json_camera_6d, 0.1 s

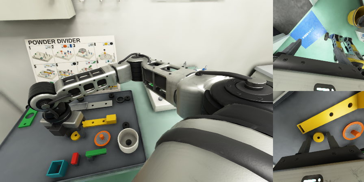R -238 169 419, 0 74 67, 100 4 -4, 52. L -428 359 -63, 0 74 67, 68 -49 55, 110. Base. Head -47 42. Camera 422, 0 -74 -67
{"right": {"position": [-0.238, 0.169, 0.419], "rotation": [0.059, -0.667, 0.743, 0.998, 0.039, -0.045], "gripper": 0.052}, "left": {"position": [-0.428, 0.359, -0.063], "rotation": [-0.733, -0.455, 0.505, 0.680, -0.489, 0.546], "gripper": 0.110}, "base": [0.000, 0.000, 0.000], "head": [-0.823, 0.732]}

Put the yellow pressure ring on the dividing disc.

{"right": {"position": [-0.238, 0.169, 0.419], "rotation": [0.060, -0.667, 0.742, 0.998, 0.040, -0.045], "gripper": 0.022}, "left": {"position": [-0.427, 0.359, -0.063], "rotation": [-0.733, -0.455, 0.505, 0.680, -0.489, 0.546], "gripper": 0.110}, "base": [0.000, 0.000, 0.000], "head": [-0.823, 0.732]}
